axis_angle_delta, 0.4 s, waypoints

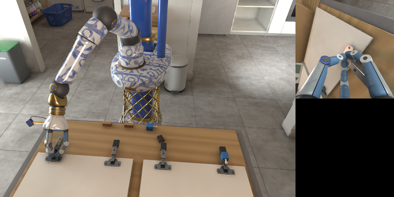R 720 -121 850, 66 8 -74, -74 -8 -67, 2, tips 0 -3 144, 11 4 146, -11 5 146. Base. Camera 1161 354 1549, -76 -18 -62, -23 97 0

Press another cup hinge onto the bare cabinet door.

position: 0.0 0.0 -0.6; rotation: -0.20 -0.08 0.98 1.0; gripper: 0.0; thumb: 0.0 0.3 -0.1; index: -2.1 -0.5 -1.2; middle: 2.1 -0.5 -1.2
base: 0.1 0.0 0.0
